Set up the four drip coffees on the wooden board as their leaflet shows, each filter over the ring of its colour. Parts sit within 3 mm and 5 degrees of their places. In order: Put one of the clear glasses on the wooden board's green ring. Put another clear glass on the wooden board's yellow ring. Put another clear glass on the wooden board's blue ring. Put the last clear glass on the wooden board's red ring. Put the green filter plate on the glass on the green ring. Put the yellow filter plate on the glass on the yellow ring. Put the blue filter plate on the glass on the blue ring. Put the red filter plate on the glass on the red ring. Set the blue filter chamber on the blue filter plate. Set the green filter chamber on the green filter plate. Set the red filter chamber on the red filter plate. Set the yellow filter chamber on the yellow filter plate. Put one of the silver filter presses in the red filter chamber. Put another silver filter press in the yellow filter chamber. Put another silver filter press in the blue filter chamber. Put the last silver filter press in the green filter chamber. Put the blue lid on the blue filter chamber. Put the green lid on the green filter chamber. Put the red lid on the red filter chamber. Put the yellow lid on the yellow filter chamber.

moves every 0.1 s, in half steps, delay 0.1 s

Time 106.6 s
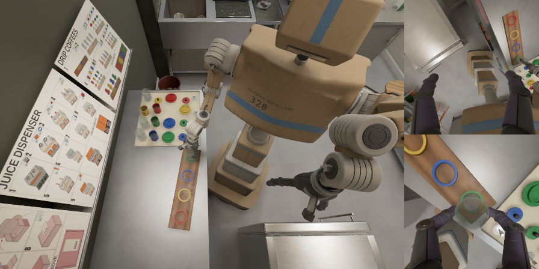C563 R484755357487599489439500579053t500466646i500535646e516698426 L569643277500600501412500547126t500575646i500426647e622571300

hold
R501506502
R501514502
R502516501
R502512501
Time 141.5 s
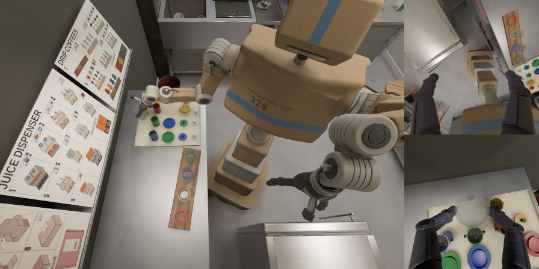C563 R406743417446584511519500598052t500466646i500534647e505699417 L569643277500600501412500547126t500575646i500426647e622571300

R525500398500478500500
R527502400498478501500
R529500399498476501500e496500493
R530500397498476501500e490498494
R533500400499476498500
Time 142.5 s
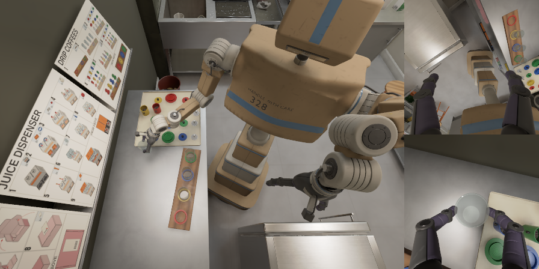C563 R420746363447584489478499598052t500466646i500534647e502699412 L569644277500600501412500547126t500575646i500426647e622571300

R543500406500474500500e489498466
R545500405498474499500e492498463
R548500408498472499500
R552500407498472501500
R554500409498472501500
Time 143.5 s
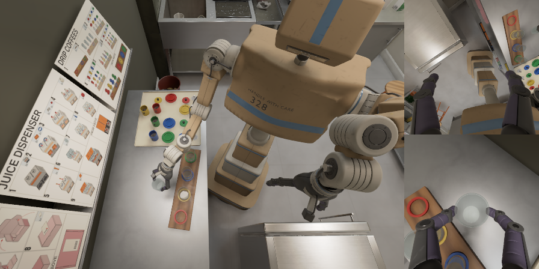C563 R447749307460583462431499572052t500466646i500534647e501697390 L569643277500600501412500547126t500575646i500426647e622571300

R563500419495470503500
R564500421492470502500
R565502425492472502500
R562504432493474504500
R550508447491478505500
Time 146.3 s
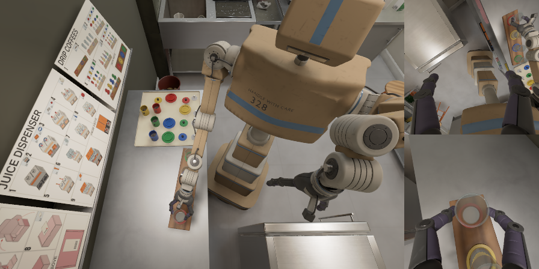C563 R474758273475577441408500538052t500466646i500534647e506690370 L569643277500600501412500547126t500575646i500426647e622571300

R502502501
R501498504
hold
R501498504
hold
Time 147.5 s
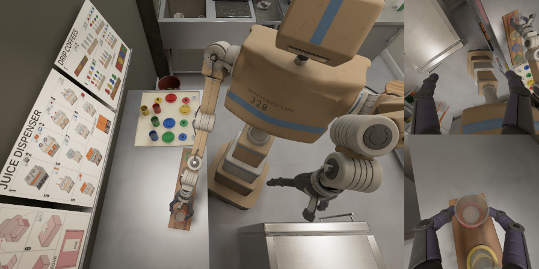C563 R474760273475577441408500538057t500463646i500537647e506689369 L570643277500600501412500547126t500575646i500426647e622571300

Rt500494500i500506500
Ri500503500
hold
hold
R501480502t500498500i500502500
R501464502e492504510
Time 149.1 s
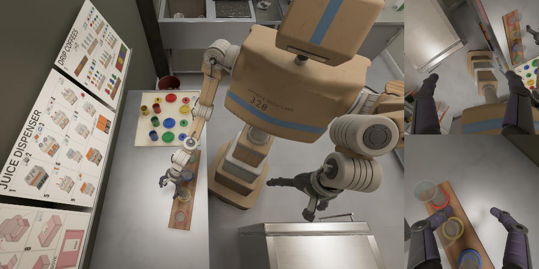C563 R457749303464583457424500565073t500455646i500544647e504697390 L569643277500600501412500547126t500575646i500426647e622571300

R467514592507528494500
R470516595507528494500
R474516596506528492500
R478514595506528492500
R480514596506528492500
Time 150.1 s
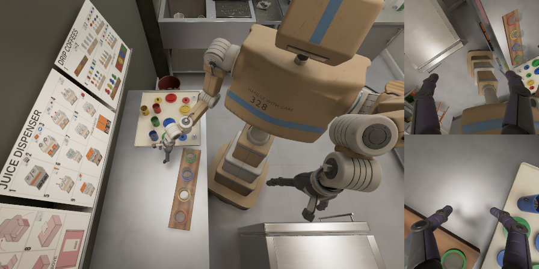C563 R444758354462591485464501593073t500455646i500544647e512700412 L569643277500600501412500547126t500575646i500426647e622571300

R502516599504528491500
R504516598504528491500
R504516594502528491500
R508516585502526491500
R508514570502522491500
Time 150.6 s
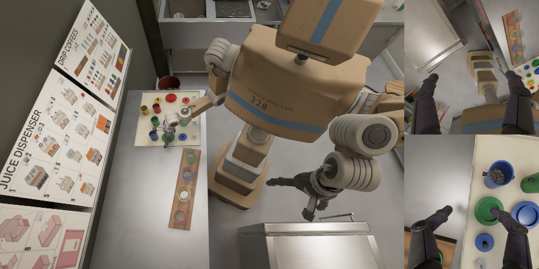C563 R445764383470595497492501600073t500455646i500544647e522700416 L569643277500600501412500547126t500575646i500426647e622571300

R509514556502518493500
R507514535501512496500
R506514521499508498500
R503506510
hold
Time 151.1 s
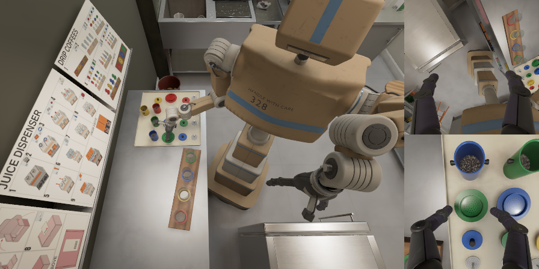C563 R447768394474597501505501600073t500455646i500544647e526700413 L569643277500600501412500547126t500575646i500426647e622571300

hold
hold
hold
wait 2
R502506501
R502516501
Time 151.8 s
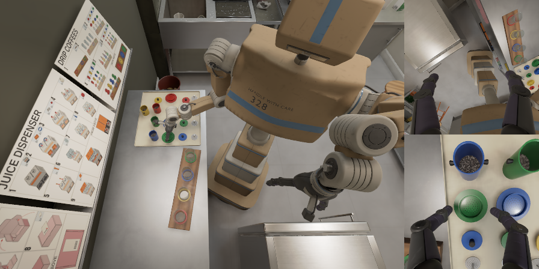C563 R446769394474597501505500600073t500455646i500544647e526700413 L569643277500600501412500547126t500575646i500426647e622571300

R502522501
R502522501
R502520501
R502514499e491502506
R502508499e492502508
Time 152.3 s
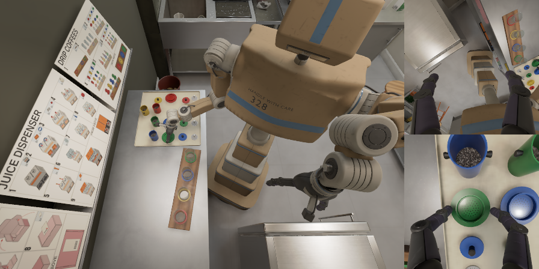C563 R446775394474597501505501600073t500455646i500544647e525700412 L569643277500600501412500547126t500575646i500426647e622571300

R502504501e494500502
Re498500499
R502500501
R502500501502500499500
R502498501
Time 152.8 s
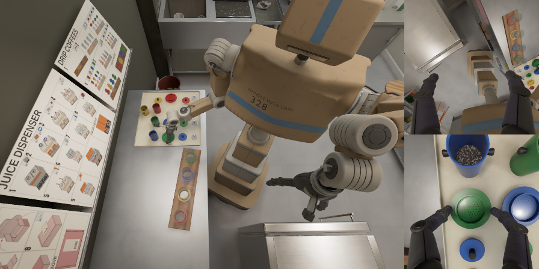C563 R446777394474597501505500600074t500454646i500545647e524700413 L569644277500600501412500547126t500575646i500426647e622571300

R502498501500500500500
Ri500501500
hold
Rt500505500
hold
Rt500505500
Rt500505500
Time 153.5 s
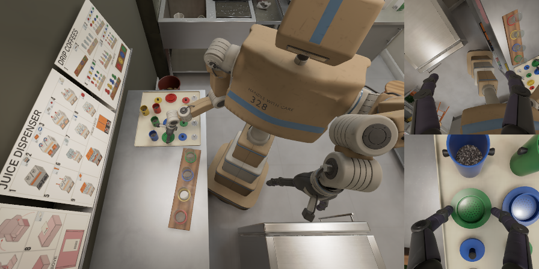C563 R446776394474597501505500600072t500457646i500546647e524700413 L569643277500600501412500547126t500575646i500426647e622571300

Rt500505500
Rt500505500
Rt500501500i500499500
Rt500503500i500493500
Rt500505499i500490499
Rt500506499
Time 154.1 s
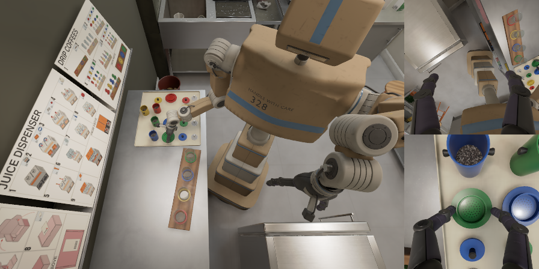C563 R447776394474597501505500600067t500461646i500544647e524700413 L569643277500600501412500547126t500575646i500426647e622571300

Rt500506499i500492500
Rt500507499i500491500
Rt500508499i500489499
hold
R501498502
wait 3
R502486501
R502470501
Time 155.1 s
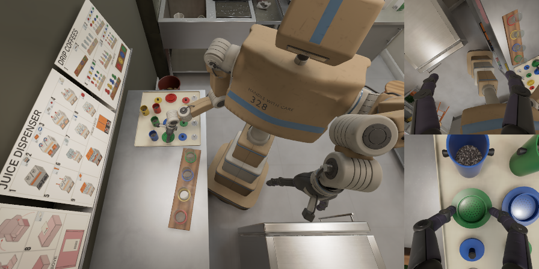C563 R446776394474597501505500600064t500461646i500542646e524700413 L569643277500600501412500547126t500575646i500426647e622571300

R504450499
R507434494500498500500
R513418486499494498500
R521408478499490496500
R535414462501486496500
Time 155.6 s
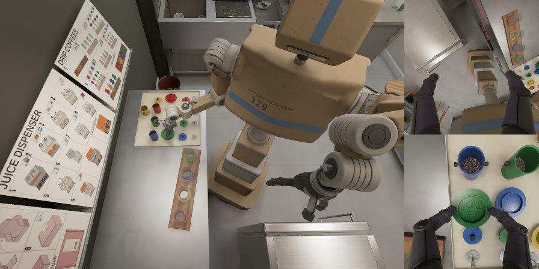C563 R448762392474597501503500600064t500462646i500542646e526700416 L569643277500600501412500547126t500575646i500426647e622571300

R549430450501482496500
R561450442499476498500
R568468436499474498500
R573482433499474498500e475494523
R575492432499476498500e471496514
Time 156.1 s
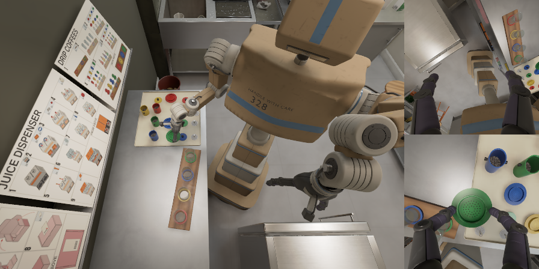C563 R462745378476597497484500599064t500462646i500542646e522697429 L569643277500600501412500547126t500575646i500426647e622571300

R574498435499478498500
R569500440498480501500
R559502451496484501500
R550506462496486501500
R535508474498492501500
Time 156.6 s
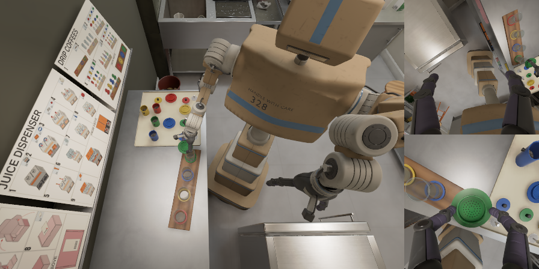C563 R480745361476597492466499594064t500462646i500542646e509696432 L569644277500600501412500547126t500575646i500426647e622571300

R521508486498496501500
R511504495
hold
hold
hold
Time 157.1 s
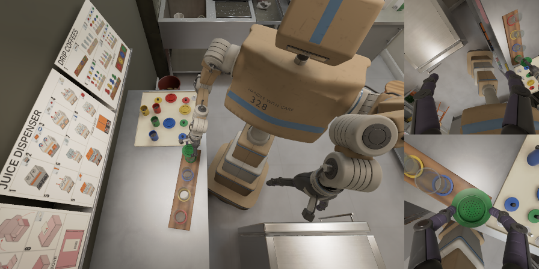C563 R484747358476597490462500592064t500462646i500542646e504695431 L569643277500600501412500547126t500575646i500426647e622571300

hold
R502498499
hold
R504498499
hold
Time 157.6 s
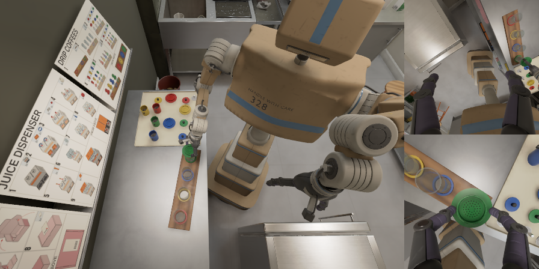C563 R484747357476597490462500592064t500462646i500542646e505695431 L569643277500600501412500547126t500575646i500426647e622571300

hold
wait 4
R500498500503500495500
R499500498504500491500
R502506499504498491500
R502512499503500495500
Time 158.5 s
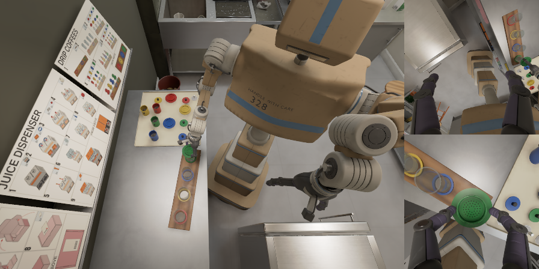C563 R484748357480598491462500592064t500462646i500542646e510697428 L569643277500600501412500547126t500575646i500426647e622571300

R502514499501500498500
R501514502
R501510502
R501504502
hold
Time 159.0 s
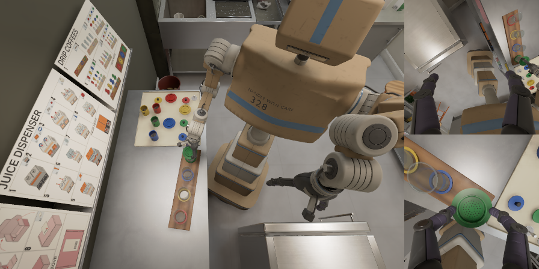C563 R484752357483598493461500592064t500462646i500542646e513698427 L569643277500600501412500547126t500575646i500426647e622571300

R502498501
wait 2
R502496501t500507499i500490499
R502494501t500501500i500495500
R502494501t500495500i500501500
Rt500493500i500503500
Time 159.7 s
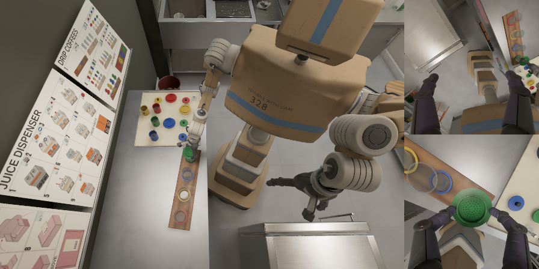C563 R484752357483598493461500592064t500461646i500542646e513698427 L569643277500600501412500547126t500575646i500426647e622571300

Rt500493500i500504500
Rt500497500
hold
hold
R501482502
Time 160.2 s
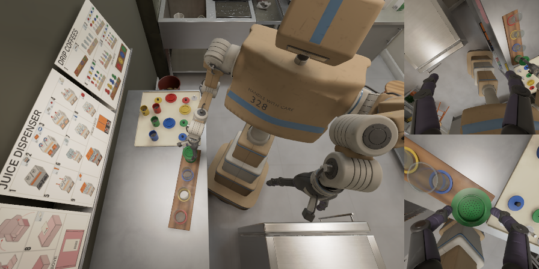C563 R484752357483598493461500592074t500454646i500545646e513698427 L569643277500600501412500547126t500575646i500426647e622571300

R497466503
R479456508500494500500
R459454517500486500500
R438470531500480500500
R421488544502476501500
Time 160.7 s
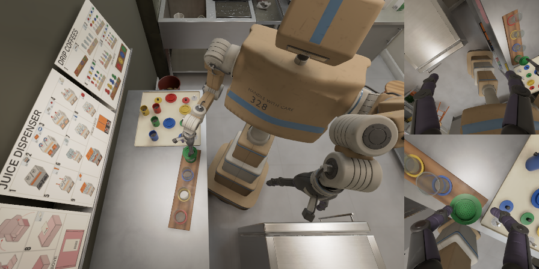C563 R478743360484598491455501589074t500454646i500545646e517699424 L569643277500600501412500547126t500575646i500426647e622571300

R420502557502474501500
R424510566501476502500
R431514574501478502500
R439514581503478503500
R447514589503478503500
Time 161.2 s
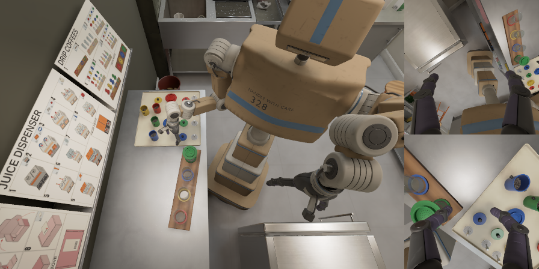C563 R457745376487598487436502577074t500454646i500545646e527700409 L569643277500600501412500547126t500575646i500426647e622571300

R457512594502480501500
R468512598502482501500
R476512597503482503500
R488512601503480503500
R498512602504480501500
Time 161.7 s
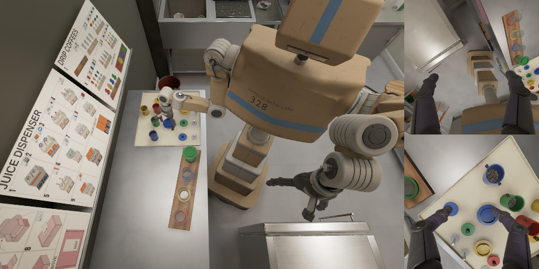C563 R448749402489598485422501563074t500454646i500545646e521700396 L569643277500600501412500547126t500575646i500426647e622571300

R508512601504480499500
R516512599502480499500
R528512596502478501500
R537514593502478501500
R550518586502476499500
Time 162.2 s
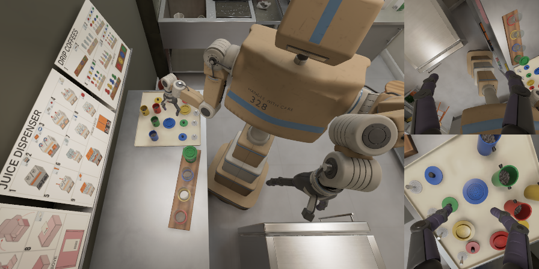C563 R452753426491598484412500548074t500454646i500545646e512700397 L569643277500600501412500547126t500575646i500426647e622571300

R556522578502476499500
R560528569502476499500
R558534553502478499500
R545538538502484499500
R531538523502490499500
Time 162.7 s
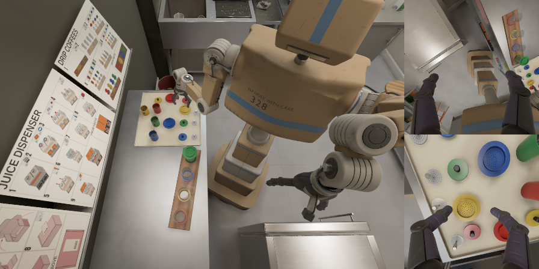C563 R468762447495598482404500526074t500454646i500545646e509700401 L569643277500600501412500547126t500575646i500426647e622571300

R518532512502494499500
R510522506
R505508503
hold
hold
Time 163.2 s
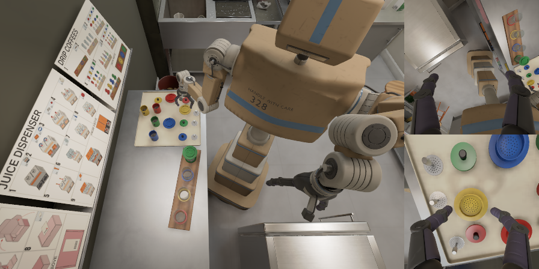C563 R471769449496598483403500522074t500454646i500545646e509700403 L569643277500600501412500547126t500575646i500426647e622571300

hold
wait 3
R502508499
R502516499
R502520501
R502522501
